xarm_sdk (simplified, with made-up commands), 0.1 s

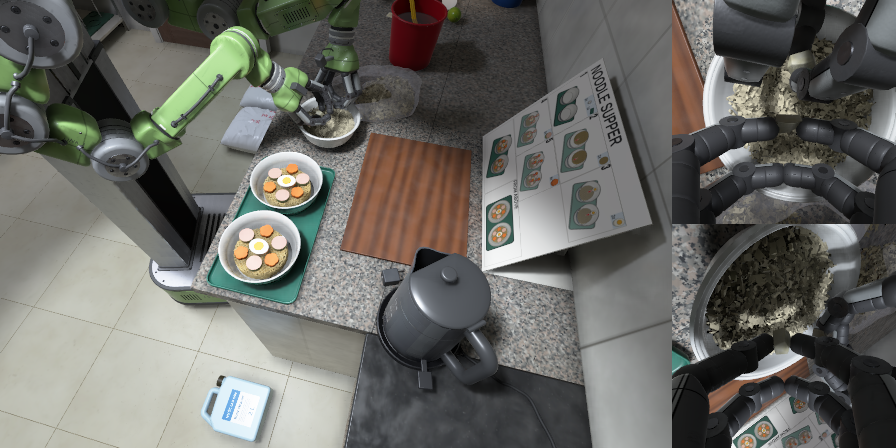R 480 -29 913, 66 17 -73, 40 75 53, 10, tips 19 -14 146, 18 12 146, -18 7 144, -18 -8 144. L 516 22 891, -7 -34 -94, -78 61 -16, 11, tips 19 15 131, 18 -11 131, -18 -6 129, -18 6 129. Base. Camera 481 -696 1488, 3 51 -86, 100 -4 1
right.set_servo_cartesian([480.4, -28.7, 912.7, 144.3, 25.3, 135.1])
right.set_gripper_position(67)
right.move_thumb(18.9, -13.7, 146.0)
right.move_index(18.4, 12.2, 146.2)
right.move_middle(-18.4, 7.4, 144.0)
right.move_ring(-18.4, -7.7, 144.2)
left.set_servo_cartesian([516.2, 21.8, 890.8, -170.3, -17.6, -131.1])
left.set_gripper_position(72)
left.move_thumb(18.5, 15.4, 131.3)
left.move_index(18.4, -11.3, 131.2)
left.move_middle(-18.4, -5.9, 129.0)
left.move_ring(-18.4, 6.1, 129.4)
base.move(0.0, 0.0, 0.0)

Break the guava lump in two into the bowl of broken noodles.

right.set_servo_cartesian([480.4, -28.8, 912.5, 144.3, 25.3, 135.0])
right.set_gripper_position(45)
right.move_thumb(18.4, -13.2, 145.5)
right.move_index(18.4, 10.7, 145.7)
right.move_middle(-18.4, 6.7, 143.4)
right.move_ring(-18.4, -6.6, 144.3)
left.set_servo_cartesian([516.2, 21.7, 890.6, -170.3, -17.7, -131.2])
left.set_gripper_position(0)
left.move_thumb(18.5, 14.4, 130.8)
left.move_index(18.4, -8.3, 129.7)
left.move_middle(-18.4, -4.4, 128.5)
left.move_ring(-18.4, 4.6, 128.9)
